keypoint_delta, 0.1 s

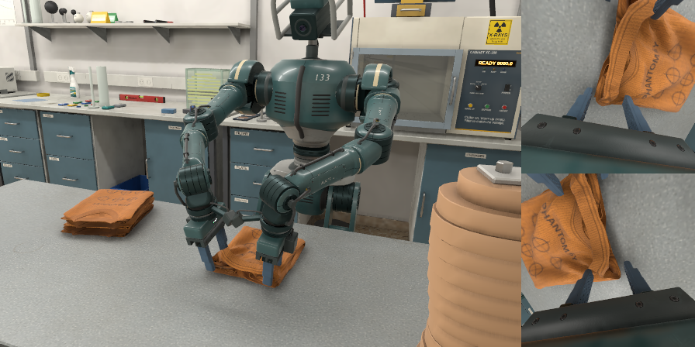R -93 463 827, 20 97 16, -41 24 -88, 55. L 37 465 776, -3 97 26, 35 -24 91, 55. Base. Camera 1302, 1 29 96, 100 -2 0

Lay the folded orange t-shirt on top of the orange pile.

R501515501502500500501500500 L499514501500501500500500500 B500500500
